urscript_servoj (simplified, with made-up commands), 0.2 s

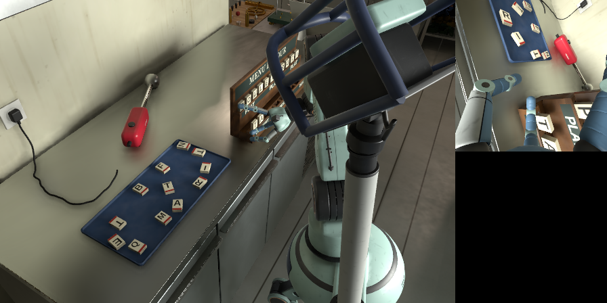R joints 76 35 114 73 75 -80, 286 -362 100, 81 32 -49, 50 -82 28, 100, tips 0 -27 147, 98 57 127, -29 17 146. Torso joints 268. Base. Camera 42 705 971, 23 -71 -66, -96 -29 -1
servoj([1.3248, 0.6133, 1.9907, 1.2807, 1.3010, -1.3985])
rq_move(76)
set_thumb([0.000, -0.027, 0.147])
set_index([0.098, 0.057, 0.127])
set_middle([-0.029, 0.017, 0.146])
set_torso([0.268])
set_base([0.000, 0.000, 0.0000])

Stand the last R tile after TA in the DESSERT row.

servoj([1.1573, 0.5125, 1.9398, 1.0228, 1.1939, -1.2490])
rq_move(77)
set_index([0.097, 0.056, 0.126])
set_middle([-0.029, 0.017, 0.147])
